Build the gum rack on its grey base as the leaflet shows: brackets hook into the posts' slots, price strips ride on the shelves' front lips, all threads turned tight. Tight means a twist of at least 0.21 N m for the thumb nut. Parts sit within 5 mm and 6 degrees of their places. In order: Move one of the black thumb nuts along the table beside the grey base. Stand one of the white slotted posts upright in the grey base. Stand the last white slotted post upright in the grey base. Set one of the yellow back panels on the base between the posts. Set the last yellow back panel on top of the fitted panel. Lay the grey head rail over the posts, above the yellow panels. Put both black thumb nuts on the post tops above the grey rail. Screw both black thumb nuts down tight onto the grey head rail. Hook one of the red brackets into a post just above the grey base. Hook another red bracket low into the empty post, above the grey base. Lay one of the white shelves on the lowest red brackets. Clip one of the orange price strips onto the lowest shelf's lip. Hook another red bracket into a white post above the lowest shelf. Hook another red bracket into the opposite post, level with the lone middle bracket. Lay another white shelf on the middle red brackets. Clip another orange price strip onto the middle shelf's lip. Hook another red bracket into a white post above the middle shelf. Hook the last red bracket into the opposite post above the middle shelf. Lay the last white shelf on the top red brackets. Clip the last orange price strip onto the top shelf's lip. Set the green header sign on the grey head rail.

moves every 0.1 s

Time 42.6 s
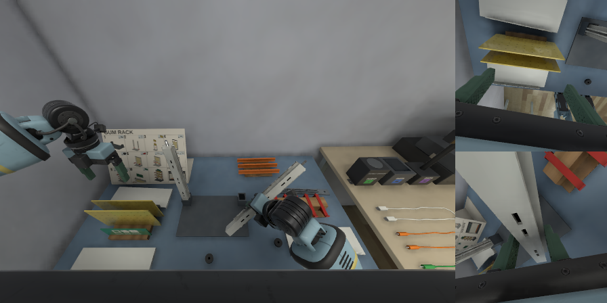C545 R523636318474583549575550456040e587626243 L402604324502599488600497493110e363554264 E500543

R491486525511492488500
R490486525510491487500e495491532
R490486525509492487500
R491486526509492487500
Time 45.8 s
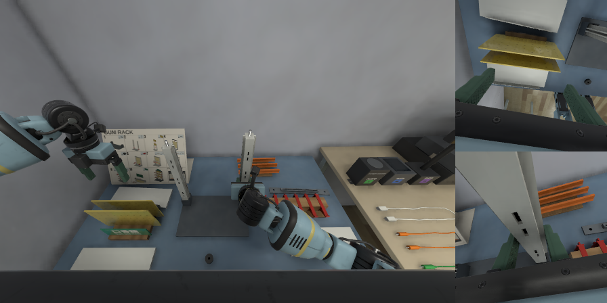C545 R517631344501556583600500499040e585617266 L402604324502599488600497493110e363554264 E500543

hold
R500505499
R500510499
R500515499
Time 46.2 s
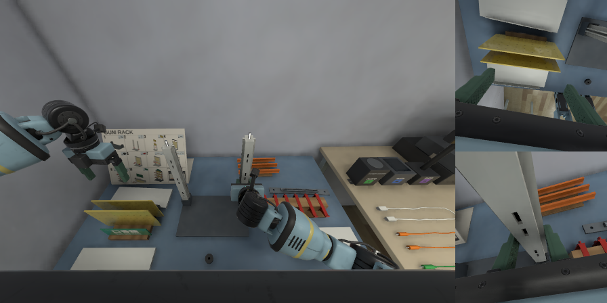C545 R517634344501556583600500499040e585617265 L402604324502599488600497493110e363554264 E500543

R500516499
R500516499e502501497
R500514499
R501510499
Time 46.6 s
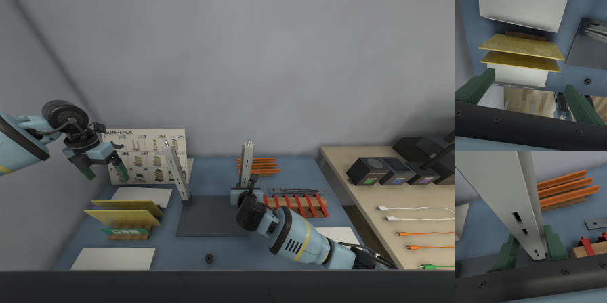C545 R517641344501556583600500499040e585618264 L402604324502599488600497493110e363554264 E500543

R500506499
R500503499
hold
hold
R500503499500500500516 L500500500500500500460
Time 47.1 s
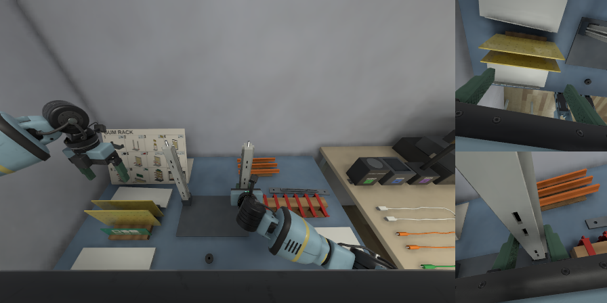C545 R517641345501556583600500499040e585619263 L402604324502599488600497493110e363554264 E500543

L500500500500500500460
L500499500500500500460
L500499500500500500460
L500500500500500500460
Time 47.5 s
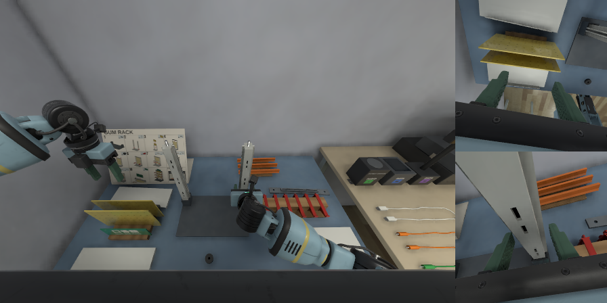C545 R517642344501556583600500499056e585619263 L402604324502599488600497493063e363554264 E500543

L500500500500500500465
hold
hold
hold
hold
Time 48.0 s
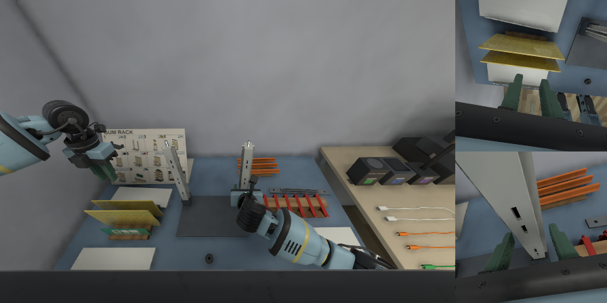C545 R517642344501556583600500499056e585619263 L402604324502599488600497493028e363554264 E500543

R500495495 L499502500500497500500
R500487484 L498505498501492501500
R502482476499500500500 L497507497501487502500
R503480472498500500500 L497508496502484502500
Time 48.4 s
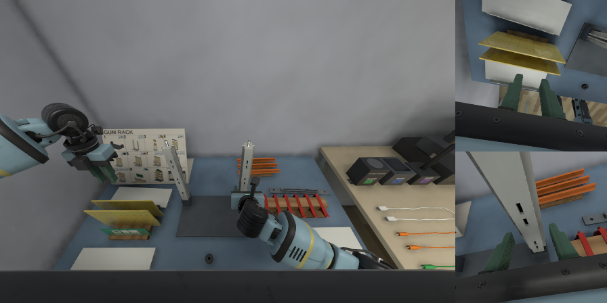C545 R517637338501556583600500499056e586619261 L401606324502599489600499504028e363554263 E500543

R513482472496500501500e516498493 L497509495502483502500
R530487473492501502500e530493490 L496509495502483502500
R544494479490501501500e540488486 L496509495502482501500
R550501486490500501500e545483484 L497509495502482501500
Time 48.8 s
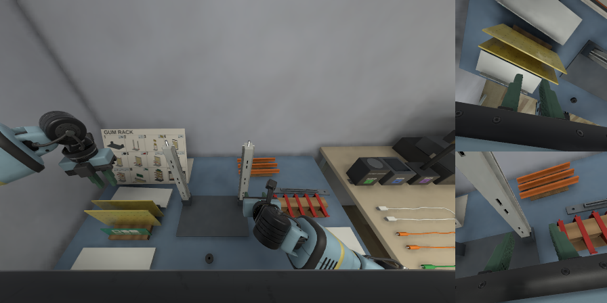C545 R529632327500564577600502499056e598617257 L399610322501600492595501530028e361555259 E500543

R552506493489500501500e546479485 L496509495501483501500
R552508499489501501500e544475486 L496509496501483501500
R552508503490501501500e542471487 L495509496502482501500
R552508504490501501500 L495509495502482501500
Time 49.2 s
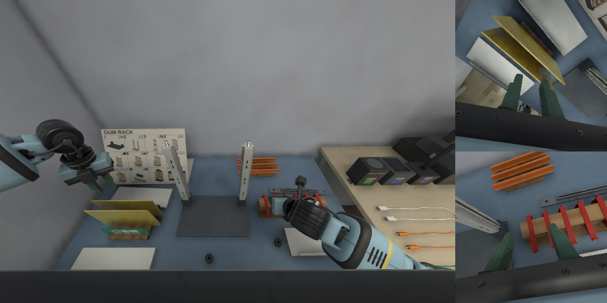C545 R551635326499575566600504498056e617606250 L398614320501600495584502554028e360555255 E500543

R546506503490500501500 L496510494501483501500
R538503502492500500500 L496509496502482501500
R524502500495500500500 L496509496502482501500
R510501500 L496509495502483500500
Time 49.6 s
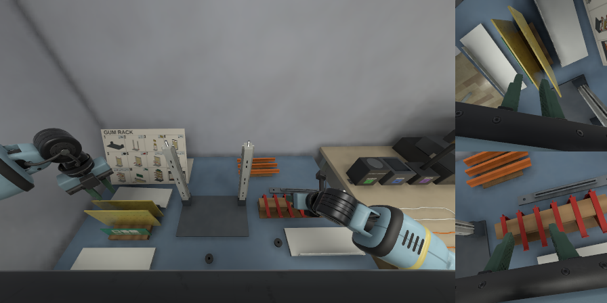C545 R567636326498582557600504497056e628596246 L396618317501600498566501575028e358556252 E500543

L495509495502483500500
R500499500 L495510496502482500500
L496510496501482500500
L497509496501482500500
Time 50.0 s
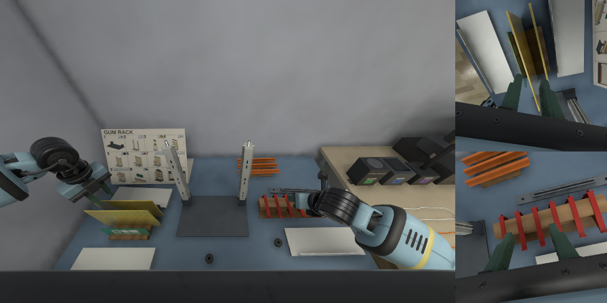C545 R568636326498583556600504497056e628595246 L394622315501600500544499590028e357556248 E500543

L497510496502483500500
L497510496502483500500
L497510497502483500500
L497510498502482500500
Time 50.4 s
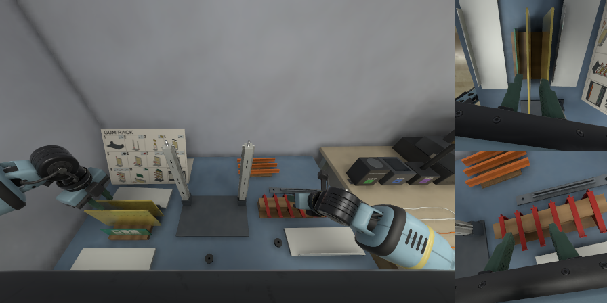C545 R568636326498583556600504497056e628595246 L392627314500600503519497598028e356557246 E500543

L498510498502484499500
L499508499501488499500
L500505500501492500500
hold
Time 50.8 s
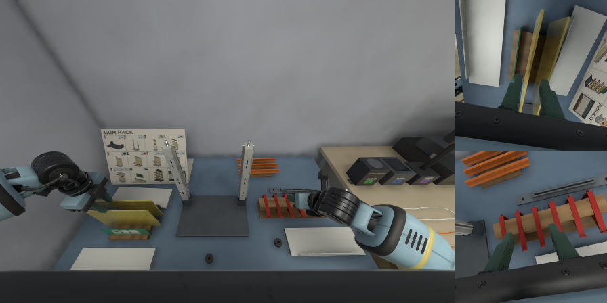C545 R568636326498583556600504497056e628595246 L392630313500600505500495600028e356557245 E500543

hold
hold
L501505500
L502511500499499500500
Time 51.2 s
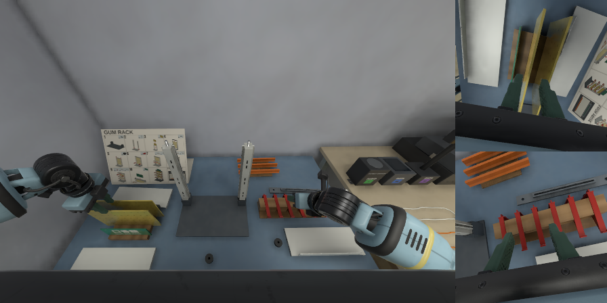C545 R568636326498582556600504497056e628595246 L392632313500600505499495600028e356557245 E500543

L502517500
L500520500
L500521499
L500519500
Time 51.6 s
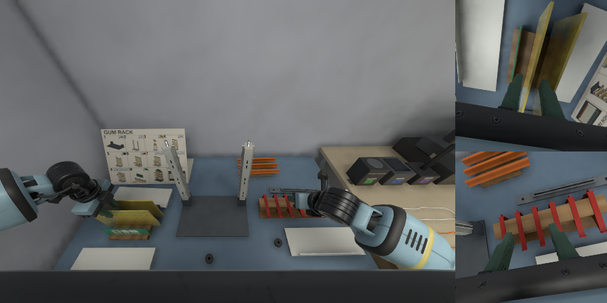C545 R568636326498583556600504497056e628595246 L393640313500600504499496600028e357560247 E500543

L500514500
L500509500e501499503
L500505500
hold
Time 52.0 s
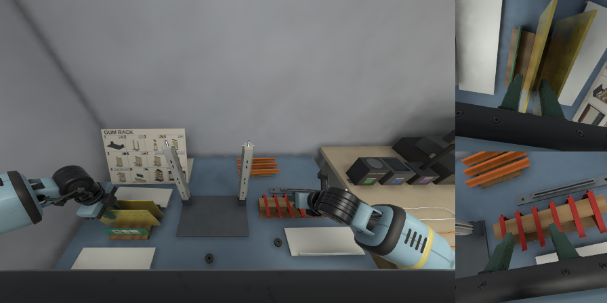C545 R568636327498582557600504497056e628595246 L392644314500600504498496600028e358561249 E500543

R500501500
hold
L500499500500500500472
hold
hold
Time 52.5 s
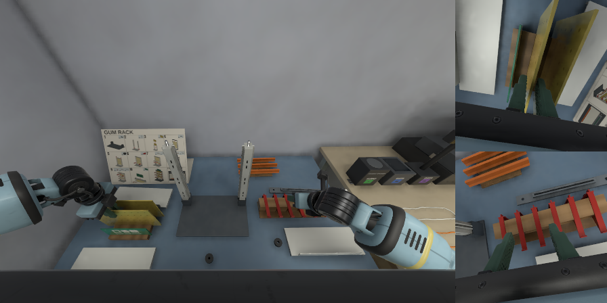C545 R568636327498583556600504497056e628595246 L393644313500600504499496600008e358561248 E500543

hold
L500499500
L500490500
L500480500
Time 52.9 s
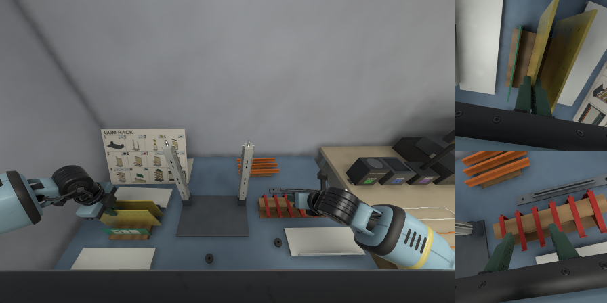C545 R568636327498583556600504497056e628595246 L393643313500600504499496600004e358560248 E500543

L502472501500500499500
L503468501499500499500
L506462501499500499500
L509457500498500499500
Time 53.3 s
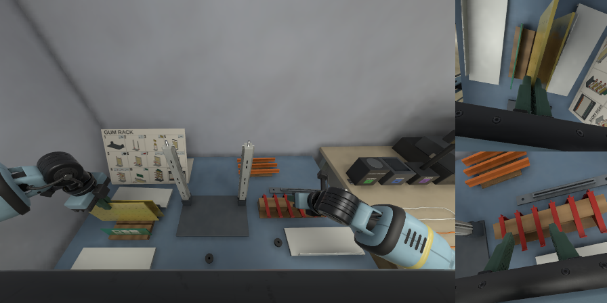C545 R568636327498582557600504497056e628595246 L393631314501600504499496600004e357557246 E500543

L512455500498500499500
L514455501498500499500
L515457501498499499500
L516460500498499499500
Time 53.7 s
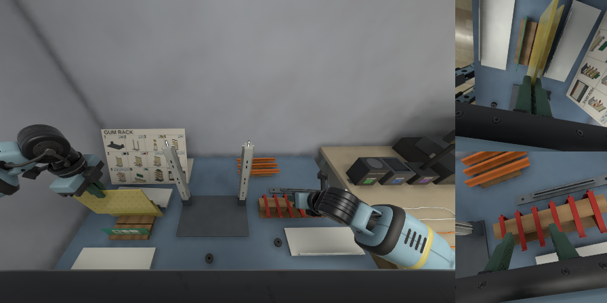C545 R568636327498582556600504497056e628595246 L400609314502600501498500600004e357554249 E500543

L514467500499500499500
L511475500499500499500
L506487500
hold
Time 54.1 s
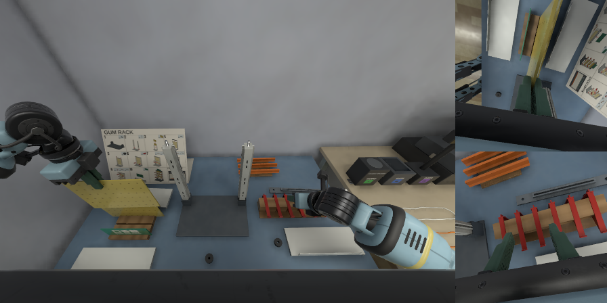C545 R568636327498583556600504497056e628595246 L405598314503600499498501600004e358552252 E500543

hold
hold
L500499500e499492499
Le499488499
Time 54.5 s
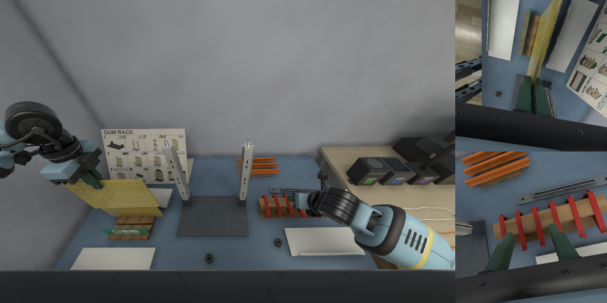C545 R568636326498583556600504497056e628595246 L405598314504600499498501600004e358551252 E500543

Le500489500
Le499490498
L500500500e500489499
Le500488499
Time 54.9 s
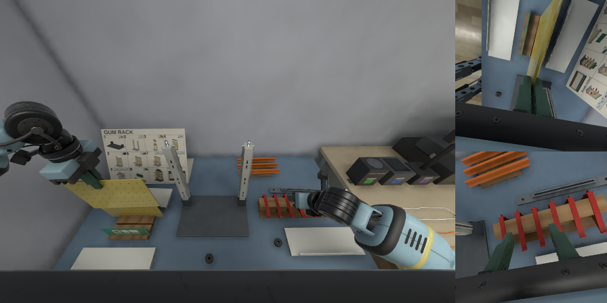C545 R568636327498582557600504497056e628595246 L405598314504600499498501600004e358546252 E500543

hold
Le501491501
Le501488500
Le500487498
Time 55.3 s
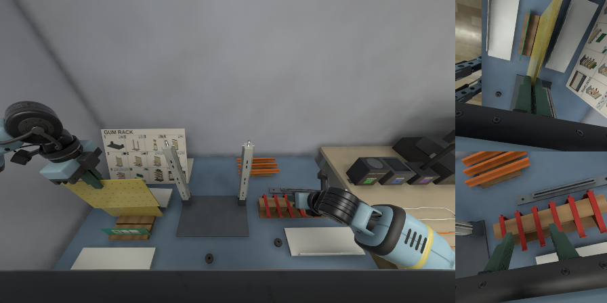C545 R568636327498583556600504497056e628595246 L405598314504600499498501600004e358542252 E500543

Le501489500
Le501489500
Le502486500
Le502487500
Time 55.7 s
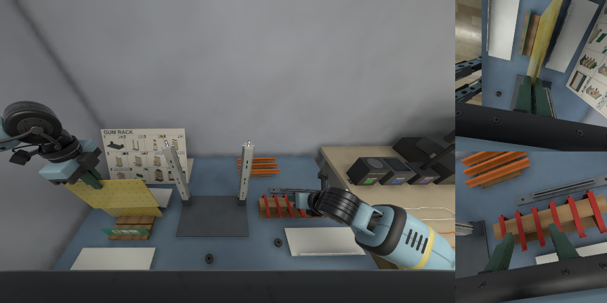C545 R568636327498582557600504497056e628595246 L405598314504600499498501600004e359537252 E500543

Le502487500
Le503486501
L500498500
hold
